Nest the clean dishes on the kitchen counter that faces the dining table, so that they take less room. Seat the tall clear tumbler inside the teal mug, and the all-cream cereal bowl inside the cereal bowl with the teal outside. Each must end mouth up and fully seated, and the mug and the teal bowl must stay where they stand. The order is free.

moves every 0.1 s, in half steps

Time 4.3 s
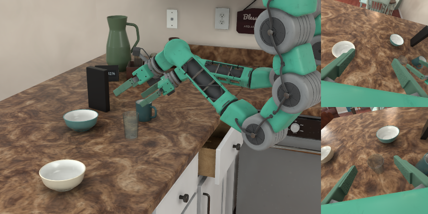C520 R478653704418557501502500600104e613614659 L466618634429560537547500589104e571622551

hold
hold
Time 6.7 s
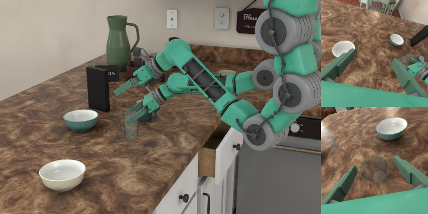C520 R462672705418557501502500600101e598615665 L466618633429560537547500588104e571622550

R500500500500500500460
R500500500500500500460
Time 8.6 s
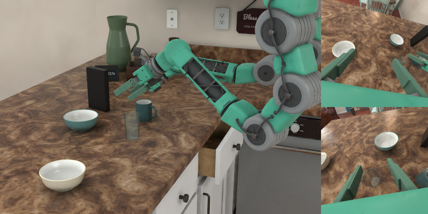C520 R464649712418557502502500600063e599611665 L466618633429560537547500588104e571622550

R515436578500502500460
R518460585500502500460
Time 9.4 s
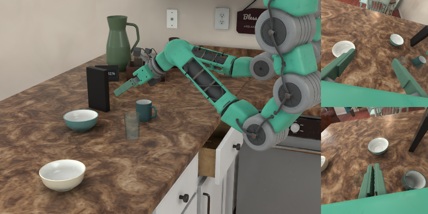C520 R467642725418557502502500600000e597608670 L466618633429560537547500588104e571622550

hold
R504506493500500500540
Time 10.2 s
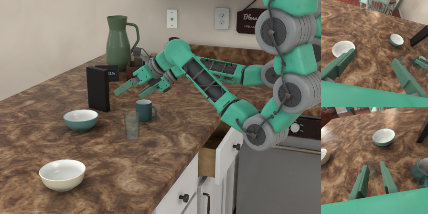C520 R474654711418557501502500600034e606612663 L466618633429560537547500588104e571622550

R532552440500500500540
R523536458500500500540
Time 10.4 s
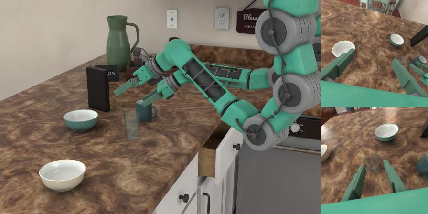C520 R478659705418557502502500600052e611614659 L466618633429560537547500588104e571622550

R513522474500498500540
R507510489500500500540
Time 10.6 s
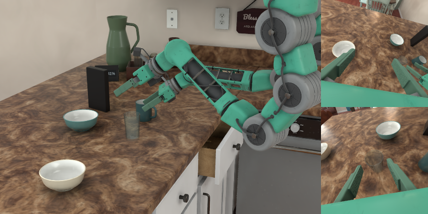C520 R479661703418557501501500600070e613614658 L466618633429560537547500588104e571622550

R503504495498500500539
hold
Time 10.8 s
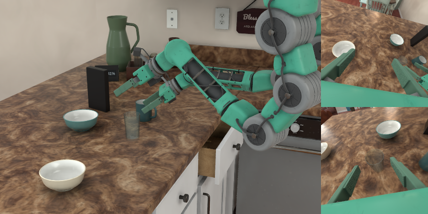C520 R479661703418557501502500600088e614614658 L466618633429560537547500588104e571622550

R500500500
hold
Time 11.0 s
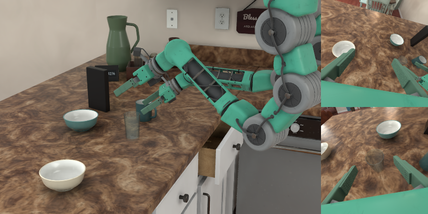C520 R479661703418557501502500600104e614614658 L466618633429560537547500588104e571622550

hold
hold
R492506500
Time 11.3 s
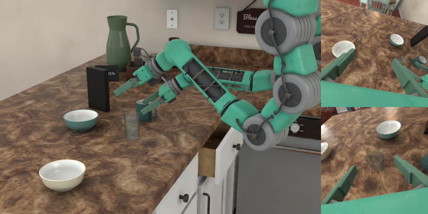C520 R479661703418557501502500600104e614614658 L466618633429560537547500588104e571622550

R482514499
R467526500
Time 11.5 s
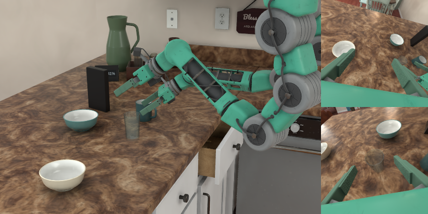C520 R477662703418558501502500600104e612614658 L466618633429560537547500588104e571622550

R456534501
R452536502502500500500
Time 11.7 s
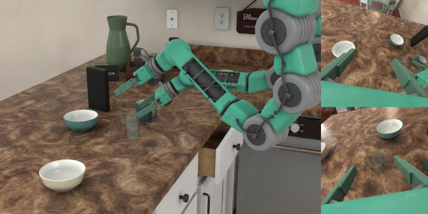C520 R473666703418557501501500600104e608615660 L466618633429560537547500589104e571622550

R454534503
R465528501
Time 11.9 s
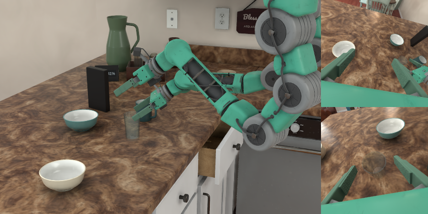C520 R469669704418557501502500600104e604615662 L466618633429560537547500589104e571622550

R473522499
R480516499
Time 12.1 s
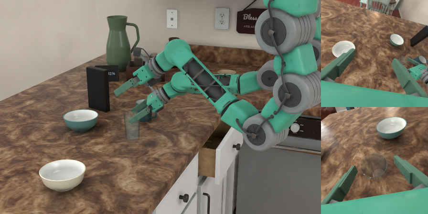C520 R466671704418557501501500600104e601615663 L466618633429560537547500589104e571622550

R484514500
R489510501
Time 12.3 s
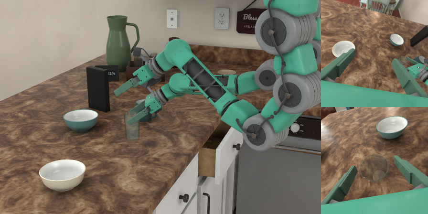C520 R464673703418557501502500600104e599615664 L466618633429560537547500588104e571622550

hold
R500500500
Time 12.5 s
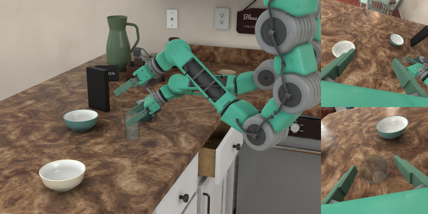C520 R463673704418557501501500600104e599615664 L466618633429560537547500588104e571622550

hold
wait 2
R500500500500498500460
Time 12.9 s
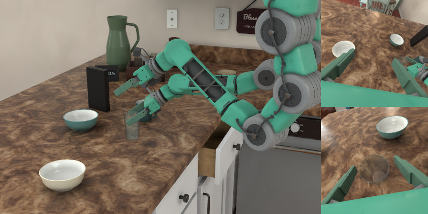C520 R463673704418557501502500600104e599615664 L466618633429560537547500588104e571622550

R500500500500498500460
R500500500500500500460
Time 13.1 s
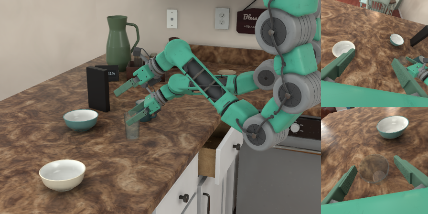C520 R463673704418557501501500600103e599615664 L466618633429560537547500588104e571622550

R500500500
R500500500500500500460
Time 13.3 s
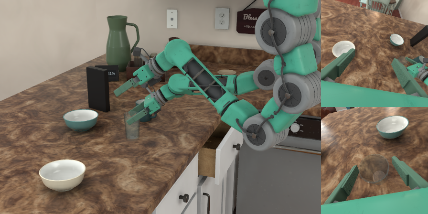C520 R463673703418557501501500600088e599615664 L466618633429560537547500588104e571622550

R500500500500500500460
R500500500500500500460
